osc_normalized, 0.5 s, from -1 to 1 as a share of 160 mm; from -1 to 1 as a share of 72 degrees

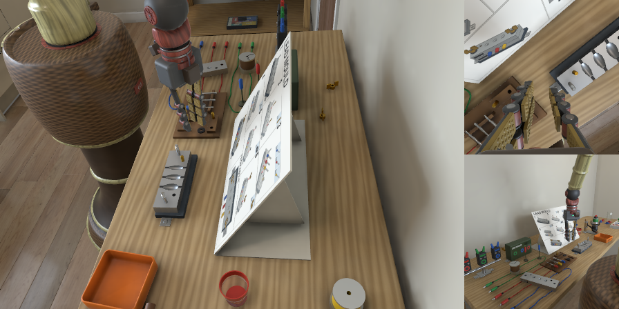R 492 -280 108, -1 0 -100, -51 -86 1, 24. Camera 788 -916 672, -22 67 -71, 97 21 -10

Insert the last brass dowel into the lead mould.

[0.097, 0.577, -0.090, 0.006, -0.003, 0.445, 0.64]
